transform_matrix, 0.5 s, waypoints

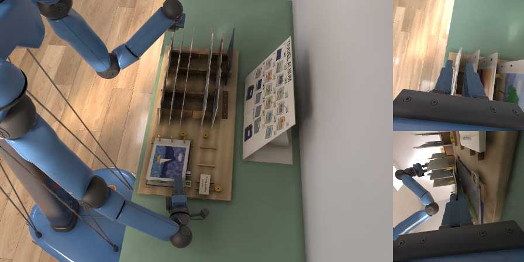R 457 -98 53, -10 98 -15, 0 -15 -99, 2. L 401 548 202, -7 55 -83, 99 -6 -12, 24. Base. Camera 545 -805 1399, -2 57 -82, 100 4 0
right matrix: 0.995 -0.003 -0.103 0.457 0.101 -0.152 0.983 -0.098 -0.019 -0.988 -0.151 0.053; gripper: 0.002
left matrix: 0.111 0.991 -0.068 0.401 0.835 -0.056 0.548 0.548 0.539 -0.117 -0.834 0.202; gripper: 0.024
base: 0.000 0.000 0.000

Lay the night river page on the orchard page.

right matrix: 0.994 -0.006 -0.108 0.458 0.106 -0.157 0.982 -0.098 -0.022 -0.988 -0.155 0.053; gripper: 0.033
left matrix: 0.111 0.992 -0.068 0.401 0.835 -0.056 0.548 0.548 0.539 -0.117 -0.834 0.202
